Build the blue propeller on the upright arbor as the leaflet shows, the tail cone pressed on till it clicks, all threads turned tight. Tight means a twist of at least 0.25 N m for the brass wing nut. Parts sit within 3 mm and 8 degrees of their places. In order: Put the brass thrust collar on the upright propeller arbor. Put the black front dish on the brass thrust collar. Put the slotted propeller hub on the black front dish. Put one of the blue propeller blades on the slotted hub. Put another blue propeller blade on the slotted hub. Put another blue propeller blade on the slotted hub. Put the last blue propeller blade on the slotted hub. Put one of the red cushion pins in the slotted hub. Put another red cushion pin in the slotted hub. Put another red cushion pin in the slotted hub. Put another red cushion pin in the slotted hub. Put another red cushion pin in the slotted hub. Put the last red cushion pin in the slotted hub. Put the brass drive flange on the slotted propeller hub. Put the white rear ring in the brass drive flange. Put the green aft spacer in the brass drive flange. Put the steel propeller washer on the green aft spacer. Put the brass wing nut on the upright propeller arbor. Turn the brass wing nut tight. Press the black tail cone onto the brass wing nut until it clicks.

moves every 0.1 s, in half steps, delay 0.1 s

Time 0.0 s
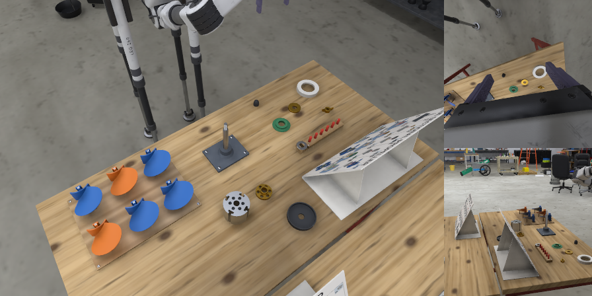C555 R544661523500600499588501547110e485629461

hold
B504498503
B516493510
B531486519
B543481527
B550478531
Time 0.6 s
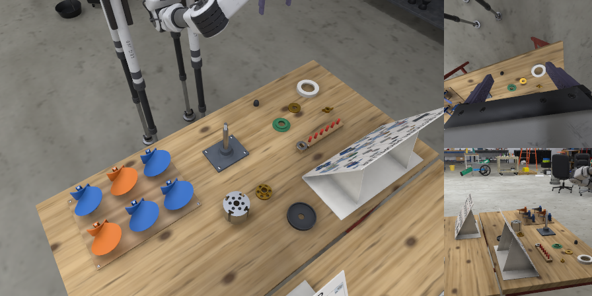C555 R547661518500600499586501551110e492629452

B550479531
B543481527
B530486520
B515493510
hold
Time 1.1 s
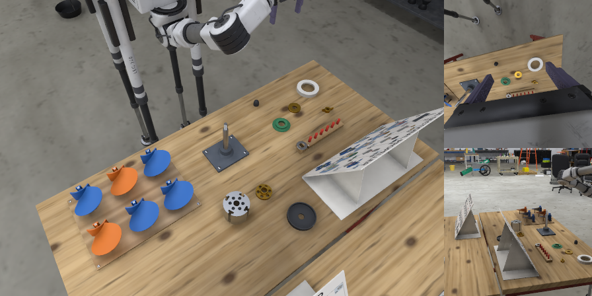C555 R554661508500600499581501558110e504629438

hold
hold
hold
hold
hold
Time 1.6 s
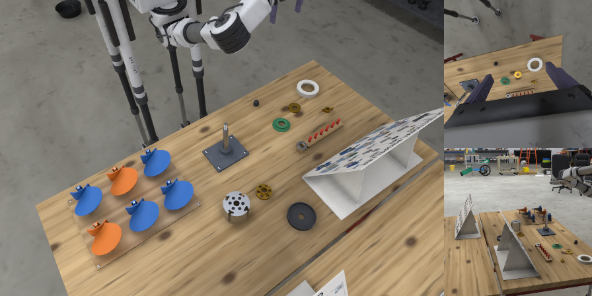C555 R554661509500600499581501558110e504629438

R501498497501506502500
R501500493504514503500
R505514487509532505500
R509530481514552507500
R512548470520570506500
R514562465524584504460
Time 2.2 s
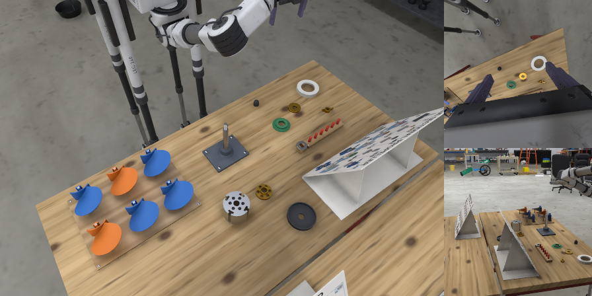C555 R555665505497600507595501532110e500632433

R518568463527592501460
R522570461527594496460
R525572459527594492500
R526572457525592488473
R527572454523592483500
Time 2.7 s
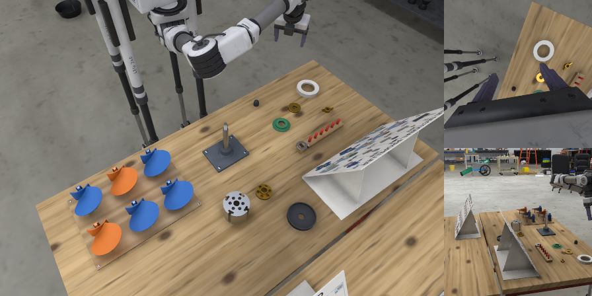C555 R561684495516595527587500450073e482641419

R526574452518594478500
R525572451515590475500
R524570451510586475500e469506490
R521568450506584475500e498524492
R520568449503582474500e522536496
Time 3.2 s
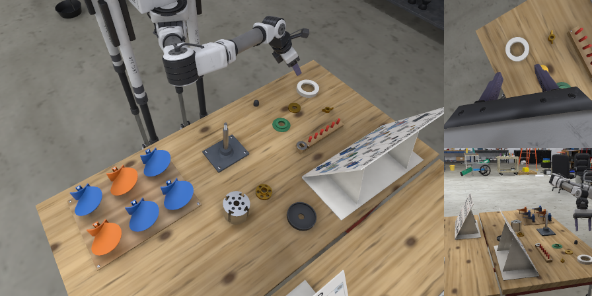C555 R568705481555583508515500401068e470643415

R519570447499584474500e552552502
R519576442493590475500
R516574444489586476500
R511566453488574479500
R507550463488556484500
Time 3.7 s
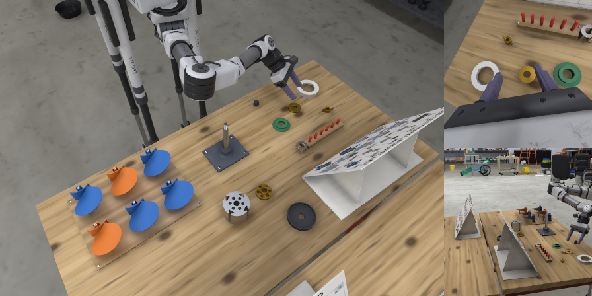C555 R572724467560569460444501417068e488660418

R504536476491536491500
R501520488494520496500
R500508496
hold
hold
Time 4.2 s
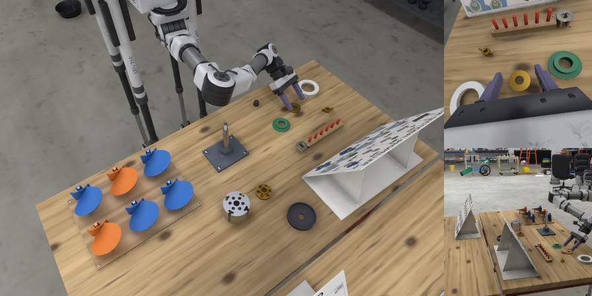C555 R572729464555564447430500428068e495666421

hold
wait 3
R500512504
R500524509
R500530509
R499528503
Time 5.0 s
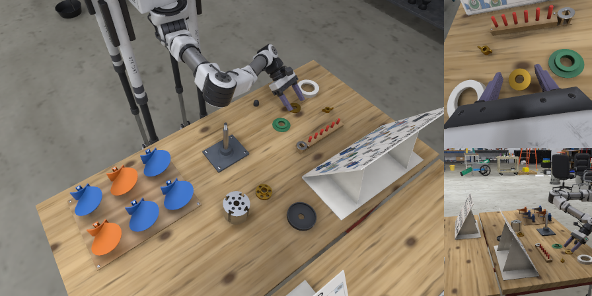C555 R573733465555564446430500428068e497668422

R498518501
Re504498503
hold
hold
R500500500
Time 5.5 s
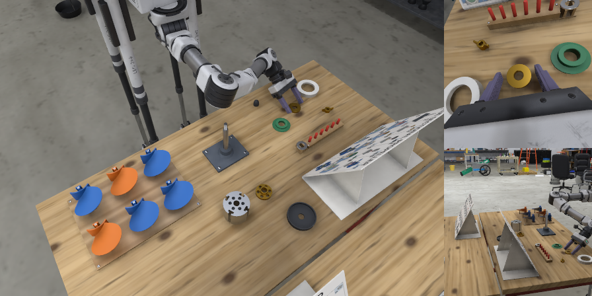C555 R572735465555564446430500428068e497669423

R500500500500500500460
R500500500500502500460
R500500500500502500460
R500500500500500500500
R500500500500500500460
R500500500500500500490
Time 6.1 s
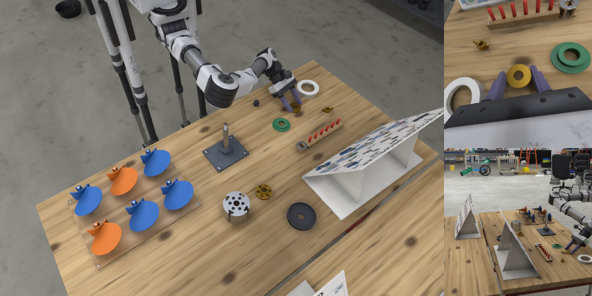C555 R572735465554564446430500429051e497669423

R500500500500500500490
R500500500500500500490
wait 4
R500488496500498500500
R499472489
R493454466500494500500
R486442442500490500500
R480438423499486498500e394436457
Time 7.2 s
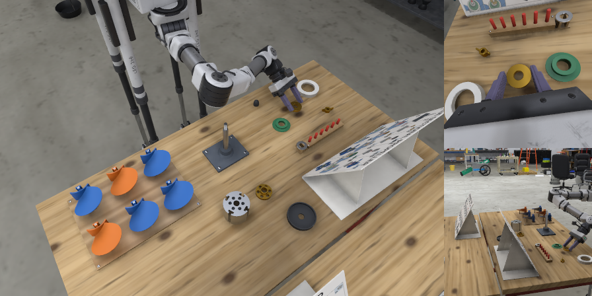C555 R571727459557565449433500426051e488662418

R472438418499484498500e379436464
R466440419500482500500e368440474
R461444421500482500500e365444486
R454444422500482500500e360446497
R447444425500482500500e357448510
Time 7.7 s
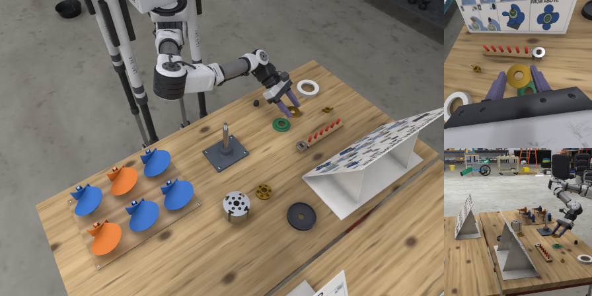C555 R560710436565565459447500415051e454647412

R442446428500480500500e352470519
R437448432499480498500e352484528
R433450437499480498500e360496537
R428450441500480500500e368490549
R423452445500480500500e381490558
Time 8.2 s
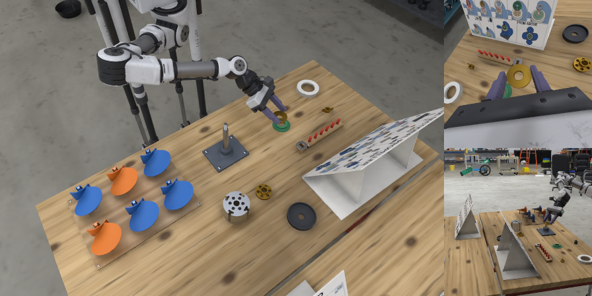C555 R544698420571565471462500408051e416641421

R417454451500480500500e387494564
R413456457499480498500e390524563
R409460461499480498500e403542561
R406468469498480501500e413556559
R402474475498480501500
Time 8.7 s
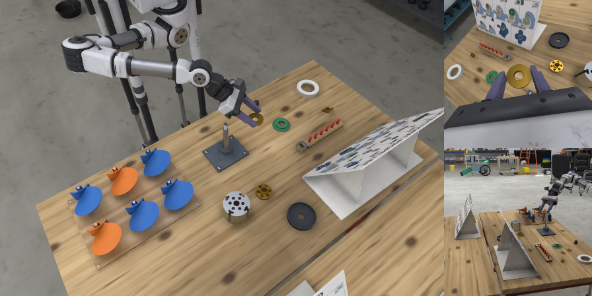C555 R521687409575564483479500402051e389647437

R401484487500480500500
R406496493501482502500
R435512498501486502500
R465522501501492502500
R487520501
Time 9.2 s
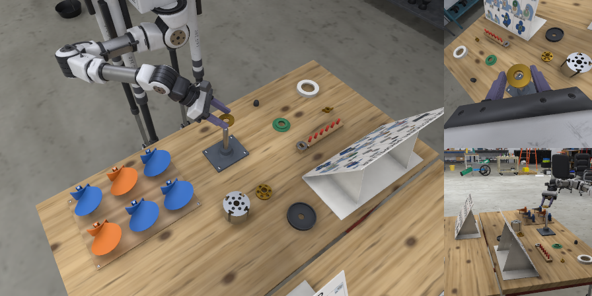C555 R501686407577564493492500400051e376664449

hold
hold
hold
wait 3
R502508510
R504516518
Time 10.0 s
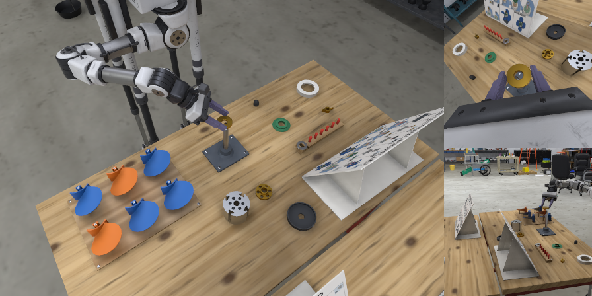C555 R501688407576564494492500400051e376664450

R504514514
R503506505
R501516502
R500532500
R500540500
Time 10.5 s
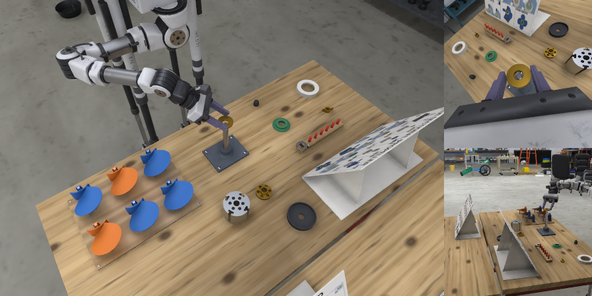C555 R502692410576564494492500400051e375666450

R500538500
R500530500
R498522501
hold
hold
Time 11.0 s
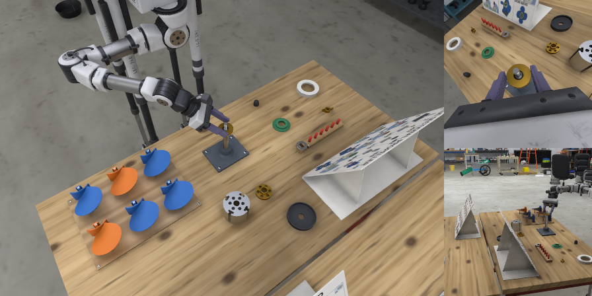C555 R502700410577564494492500400051e375670451

hold
R499516498
R499538498
R499564498
R497580499
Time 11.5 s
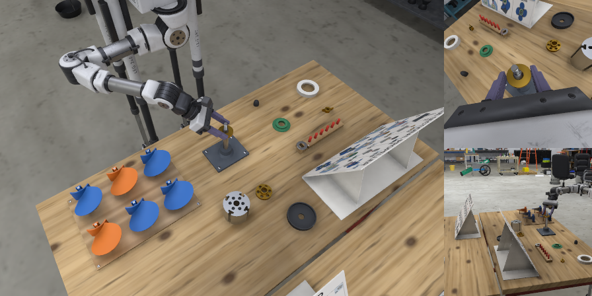C555 R502706410577564494492500400051e375673451

R497584499
R497578499
R497556499
R497534499
R497516499
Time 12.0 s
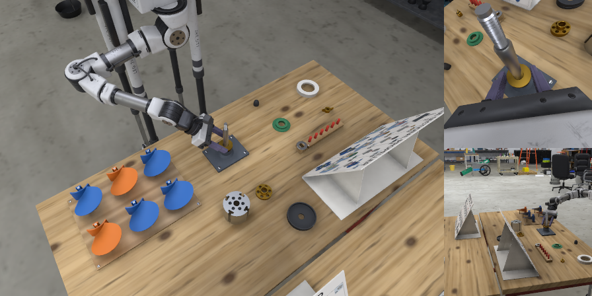C555 R502725410577564494492500400051e375682452

hold
R497502499501500502500
hold
hold
R497502499501500502511
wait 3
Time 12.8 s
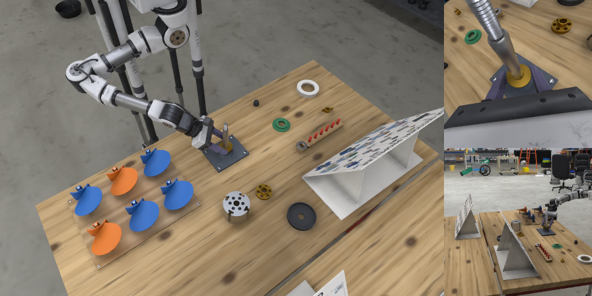C555 R502726409577564494492500400062e375682452

R501500502
hold
hold
hold
R500482500
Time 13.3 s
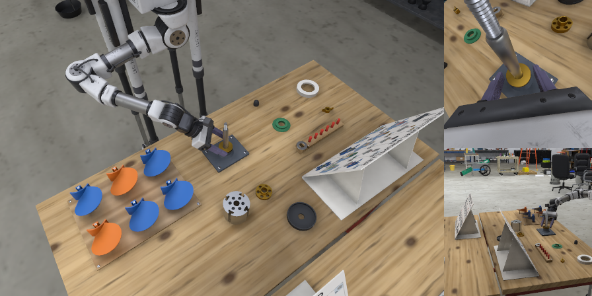C555 R502726410576564494492500400062e375682452

R500460500
R502430499
R504406498
R515394495
R532396487
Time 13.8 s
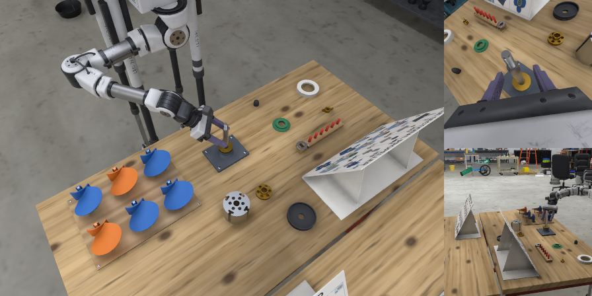C555 R504704409576565494492500400062e376672449

R556410474500502500500
R577430462500506500540
R589458449499506498540
R594482441499506498540
R592504432499506498540
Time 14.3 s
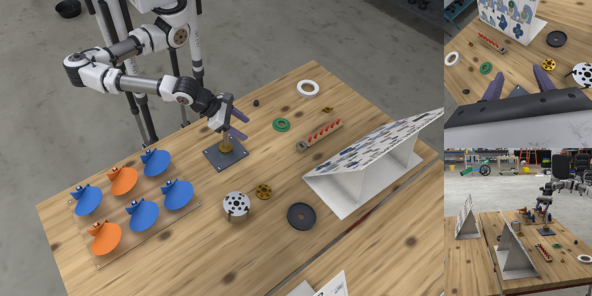C555 R525691397576565491488500401080e392659431

R589518430500508500537
R582530426500508500500
R577538424499508498500
R571548420499506498500
R567552418500506500500
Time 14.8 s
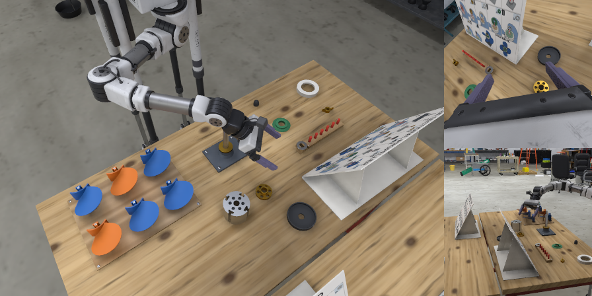C555 R546700377576564487482501402110e415661417

R560558416498508501500
R557564418498508501500
R549570417498506501500
R545574417498506501500
R536578421498506501500
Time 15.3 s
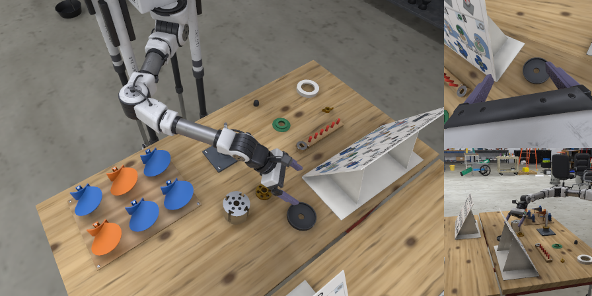C555 R561716356574565483477500403110e437672411

R529578431500506500500
R517568452
R506552475
R499528489
R498510496
